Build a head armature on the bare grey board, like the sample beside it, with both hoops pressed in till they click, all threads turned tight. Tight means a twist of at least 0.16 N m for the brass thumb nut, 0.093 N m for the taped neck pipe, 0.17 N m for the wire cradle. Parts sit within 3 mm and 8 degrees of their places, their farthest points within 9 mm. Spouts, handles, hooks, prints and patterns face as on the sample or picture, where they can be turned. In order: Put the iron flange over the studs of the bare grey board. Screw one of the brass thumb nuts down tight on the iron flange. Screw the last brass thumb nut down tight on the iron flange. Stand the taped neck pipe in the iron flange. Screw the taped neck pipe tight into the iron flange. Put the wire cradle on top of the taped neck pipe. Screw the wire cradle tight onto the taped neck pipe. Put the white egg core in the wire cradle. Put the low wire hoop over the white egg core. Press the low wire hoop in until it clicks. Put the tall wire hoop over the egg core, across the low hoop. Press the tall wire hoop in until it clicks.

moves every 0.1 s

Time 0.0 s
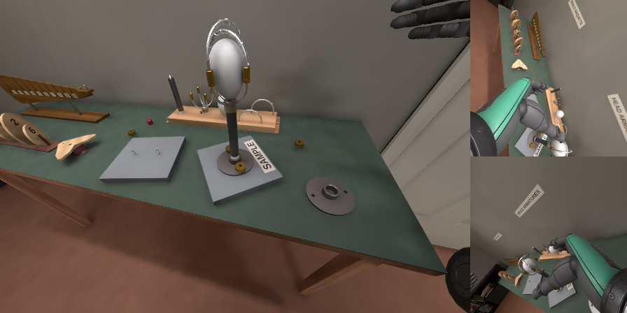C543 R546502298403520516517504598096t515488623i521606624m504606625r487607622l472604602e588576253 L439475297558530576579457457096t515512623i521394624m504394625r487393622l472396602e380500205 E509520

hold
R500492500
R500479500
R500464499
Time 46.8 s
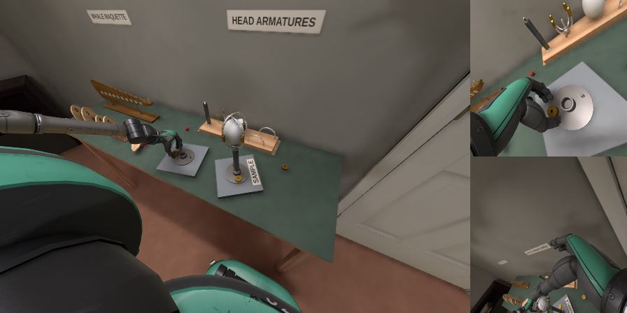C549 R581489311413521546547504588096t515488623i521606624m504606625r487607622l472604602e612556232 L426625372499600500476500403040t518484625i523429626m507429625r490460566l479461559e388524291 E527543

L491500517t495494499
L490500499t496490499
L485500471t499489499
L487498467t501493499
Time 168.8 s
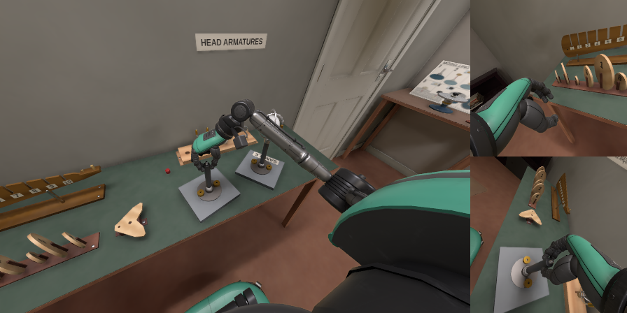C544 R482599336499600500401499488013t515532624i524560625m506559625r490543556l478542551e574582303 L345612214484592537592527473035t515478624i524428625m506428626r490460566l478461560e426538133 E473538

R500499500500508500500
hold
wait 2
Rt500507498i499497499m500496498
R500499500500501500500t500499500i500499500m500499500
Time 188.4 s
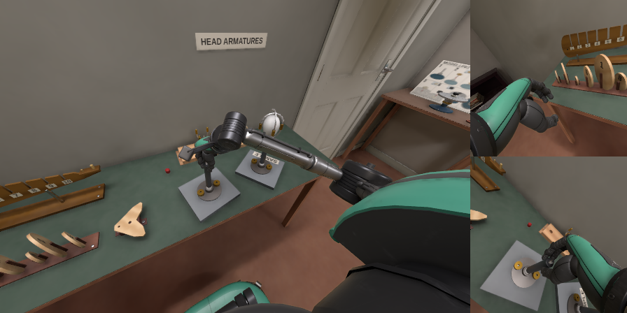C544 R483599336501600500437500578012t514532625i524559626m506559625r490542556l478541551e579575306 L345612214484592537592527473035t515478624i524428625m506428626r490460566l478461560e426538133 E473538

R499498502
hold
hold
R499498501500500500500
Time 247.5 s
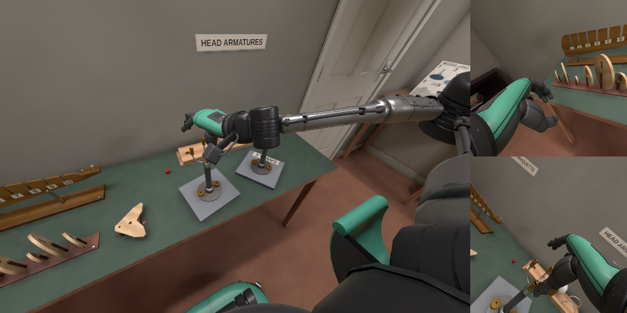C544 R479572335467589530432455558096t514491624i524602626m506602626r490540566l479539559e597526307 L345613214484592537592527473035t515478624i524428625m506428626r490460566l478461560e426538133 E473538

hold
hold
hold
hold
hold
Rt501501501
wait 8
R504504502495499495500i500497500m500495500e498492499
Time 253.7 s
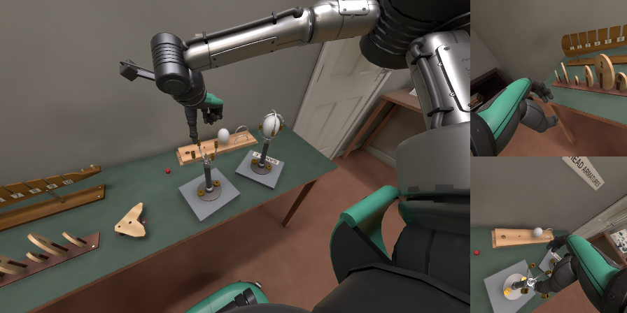C544 R481566347501600508525492596078t515500624i524593626m506593625r490540566l479539560e558500315 L345612214484592537592527473035t515478624i524428625m506428626r490460566l478461560e426538133 E473538

R501507555512492497500e500507504
R504519554509492494500
R506525552507491491500
R508531549505490490500e497526512
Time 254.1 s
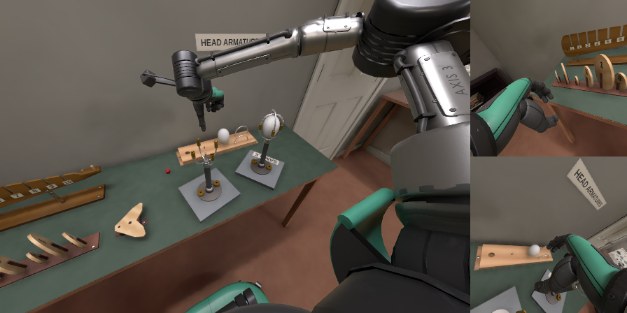C544 R482570366505598519515480597078t515500624i524593626m506593625r490540566l479539560e557504317 L345612214484592537592527473035t515478624i524428625m506428626r490460566l478461560e426538133 E473538

R509534548505490489500e498534514
R510538546504490489500e497535513
R510539545504490489500e494529510
R510541543502489489500e495532508
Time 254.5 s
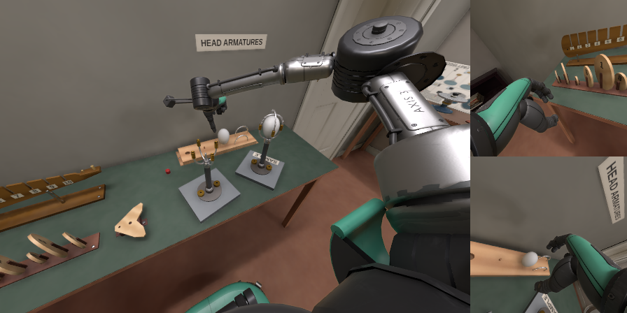C544 R486584385517595525498475597078t515500624i524593626m506593625r490540566l479539560e555517322 L345613214484592537592527473035t515478624i524428625m506428626r490460566l478461560e426538133 E473538

R509541542499488488500
R508540541496488488500
R506537539495488489500
R505530531496490492500
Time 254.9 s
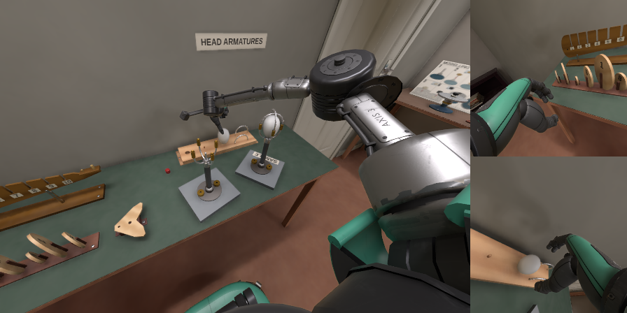C544 R490599401529592526478480595078t515500624i524593626m506593625r490540566l479539560e549528324 L345612214484592537592527473035t515478624i524428625m506428626r490460566l478461560e426538133 E473538

R503521521497492494500
R501511511
hold
hold
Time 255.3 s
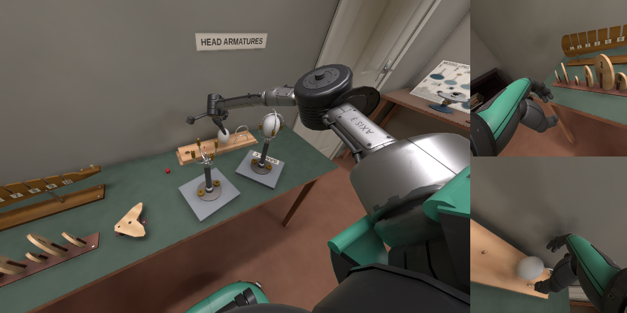C544 R491606409533591525468486594078t515500624i524593626m506593625r490540566l479539560e546533324 L345612214484592537592527473035t515478624i524428625m506428626r490460566l478461560e426538133 E473538

hold
hold
R502509501t500505500i500496500m500495500
R502518502
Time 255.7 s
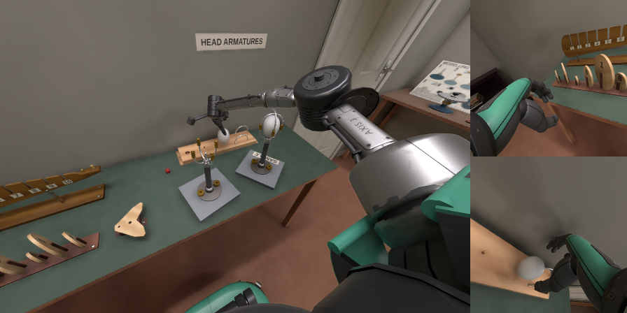C544 R491607409533591525469485594077t515501624i524592626m506592625r490540566l479539560e546533324 L345612214484592537592527473035t515478624i524428625m506428626r490460566l478461560e426538133 E473538

R503524502t500505500m500495500
R503522502t499505500i500496500m500495500
R503520502t499505500i500496500m500495500
R502517502i500496500m500495500
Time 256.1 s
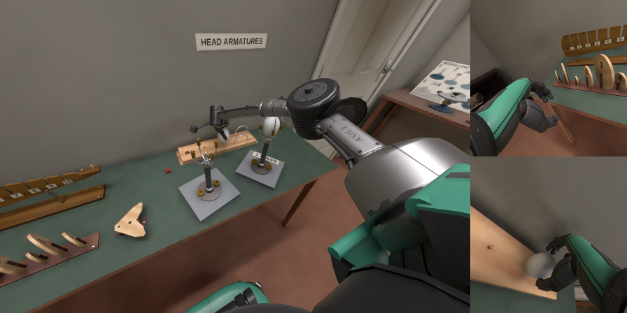C544 R493617410533591525469485594063t515508624i524586626m506585625r490540566l479539560e544539324 L345612214484592537592527473035t515478624i524428625m506428626r490460566l478461560e426538133 E473538

R502510502t500504500i500496500m500495500
Rt500504500i500496500m500495500
Rt500504500i500496500m500495500
Rt500499500i500495500m500495500
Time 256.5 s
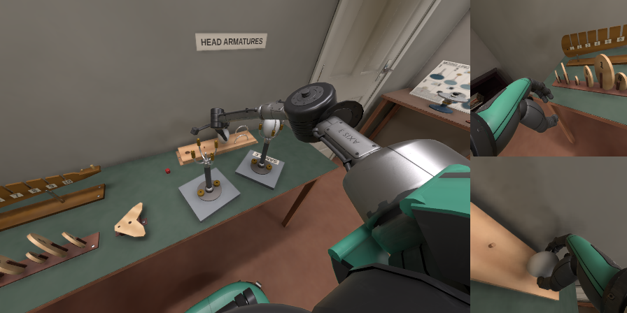C544 R493619410533591525469485594056t515511624i524582626m506580626r490540566l479539560e543540324 L345612214484592537592527473035t515478624i524428625m506428626r490460566l478461560e426538133 E473538

Ri500495500m500499500
Ri500495500
Ri500498500m500501500
Rt501507500m500496499
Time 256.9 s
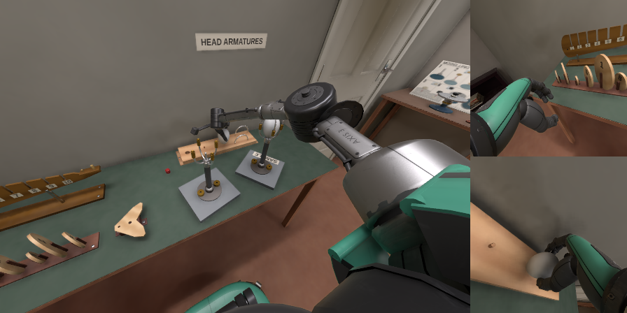C544 R493619410533591525469485594056t515508624i524578626m506579626r490540566l479539560e543540324 L345612214484592537592527473035t515478624i524428625m506428626r490460566l478461560e426538133 E473538

Rt501513499i500496499m500494498r500500497l500500498
Rt501517499i499493499m500492498l501500497
Rt501515499r500500497
Rt501516499i499491499m500492499r500500497l501501497
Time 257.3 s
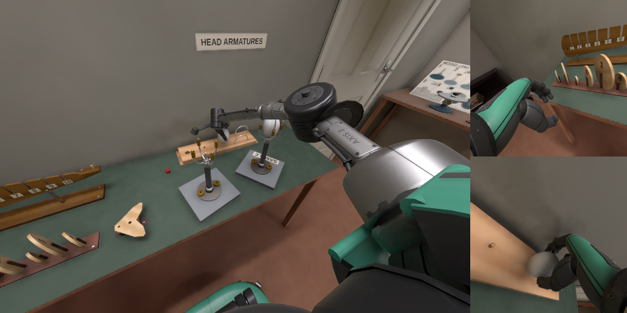C544 R493619410533591525469485594052t515511624i524578625m506577625r490540563l479539557e543540324 L345612214484592537592527473035t515478624i524428625m506428626r490460566l478461560e426538133 E473538

Rr500500497
R500495500l500500498
R500486499t500516498r500500497l500500498
R500475498501499500500
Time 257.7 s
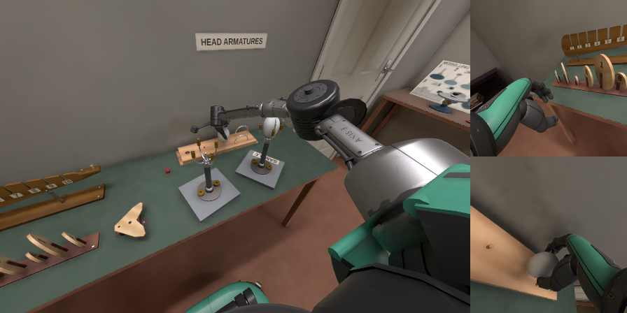C544 R493615410533591526468485594052t515510625i524578625m506577625r490540559l479540554e544539324 L345612214484592537592527473035t515478624i524428625m506428626r490460566l478461560e426538133 E473538

R500469496500497500500i499492499r500501497l500501498
R499463489500493500500e522474500
R498459479500487500500e533469498
R497456469500483500500r500501499l500501498e540467495
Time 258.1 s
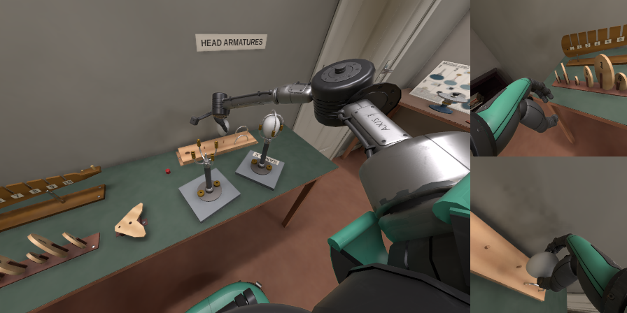C544 R492601405529591530457484589052t515511624i524578625m506577625r490541557l478541552e553530324 L345613214484592537592527473035t515478624i524428625m506428626r490460566l478461560e426538133 E473538

R496457463499481500500
R495458460499480500500
R495460459499480500500r499501499
R496462457499480500500
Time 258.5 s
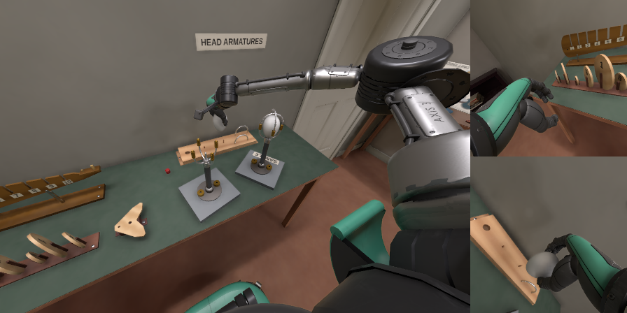C544 R490586391521591536437485576052t515511624i524578625m506577625r490542557l478541551e569520320 L345612214484592537592527473035t515478624i524428625m506428626r490460566l478461560e426538133 E473538

R495463456499480500500e532484485
R495465455499480500500
R494466454499480500500
R495468453498480500500
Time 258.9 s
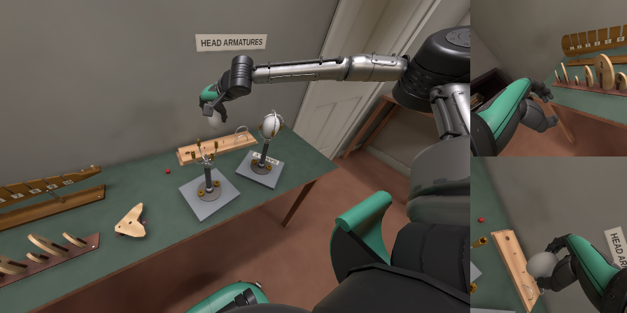C544 R487571372510591540417485554052t515511624i524578625m506577625r490542556l478541551e582516314 L345613214484592537592527473035t515478624i524428625m506428626r490460566l478461560e426538133 E473538

R495469452498480500500
R494471451499480500500
R494474450499480500500e517496487
R494478449499480500500e515497488
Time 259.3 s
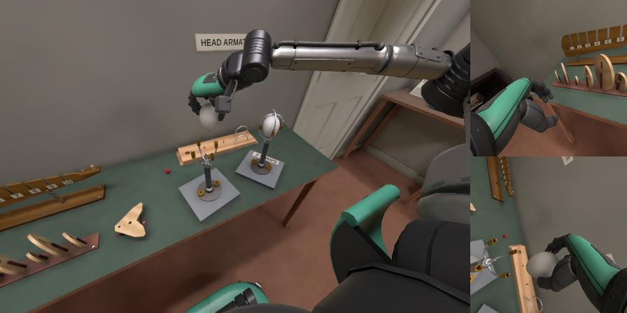C544 R485561355500592540407486533052t515511624i524578625m506577625r490542556l478541551e590514309 L345612214484592537592527473035t515478624i524428625m506428626r490460566l478461560e426538133 E473538

R494485448499480500500e514500490
R494498457499484500500
R496514473499490500500
R498525488499495499500
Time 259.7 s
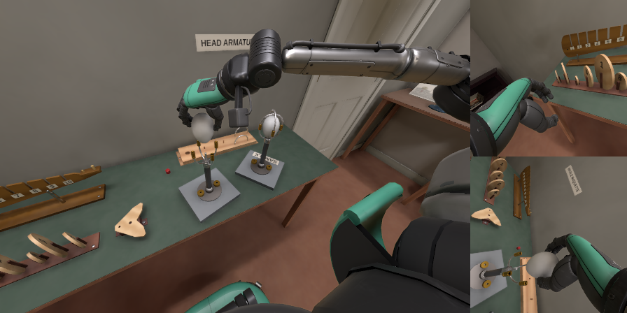C544 R482561337491592539402486512052t515511624i524578625m506577625r490542556l478541551e594515306 L345613214484592537592527473035t515478624i524428625m506428626r490460566l478461560e426538133 E473538

R500526496
R500518499499499500500
R500509500
hold
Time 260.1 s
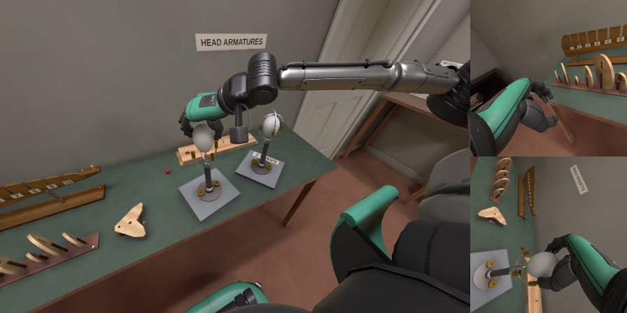C544 R482567337491592538402486511052t515511624i524578625m506577625r490542556l478541551e595518307 L345613214484592537592527473035t515478624i524428625m506428626r490460566l478461560e426538133 E473538

hold
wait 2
R501501501
R501503501
R501508500
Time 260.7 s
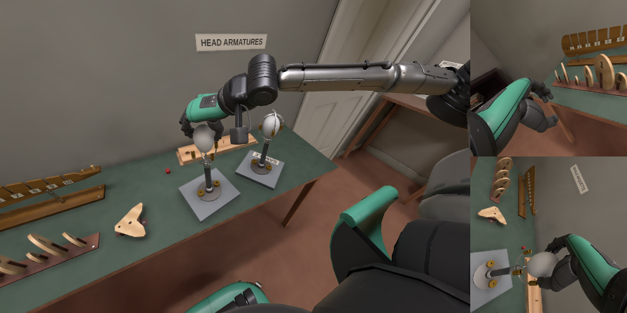C544 R483567337491592538402486510052t515511624i524578625m506577625r490542556l478541551e595518307 L345613214484592537592527473035t515478624i524428625m506428626r490460566l478461560e426538133 E473538

R500513500
R500516500
R500516500
R500515500
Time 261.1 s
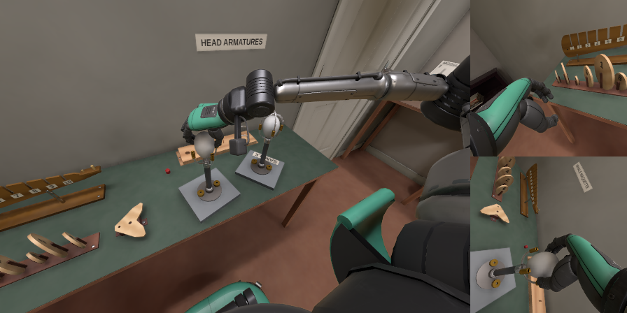C544 R483574337491592538402486510052t515511624i524578625m506577625r490542556l478541551e594520308 L345613214484592537592527473035t515478624i524428625m506428626r490460566l478461560e426538133 E473538

R500514499e500500501
R501509499e499498500
Re499500500
R500500500t502516498r500501500
